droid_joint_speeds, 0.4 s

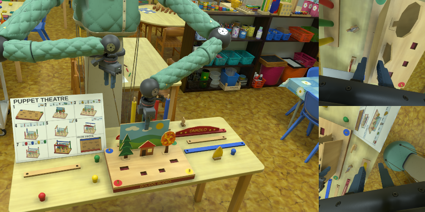R joints 52 43 -72 129 -118 99 136, 543 -110 318, 0 0 -100, -84 -54 0, 32. L joints 70 29 -100 95 70 -73 -21, 729 30 178, 0 0 -100, 100 -4 0, 26. Torso joints 910. Camera 1790 -391 1006, -77 35 -53, 35 93 11

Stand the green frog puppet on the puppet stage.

[0.00, 0.00, 0.00, 0.00, 0.00, 0.00, 0.00, 0.71, 0.11, 0.07, 0.08, 0.17, 0.09, -0.14, 0.10, 0.77, 0.000]
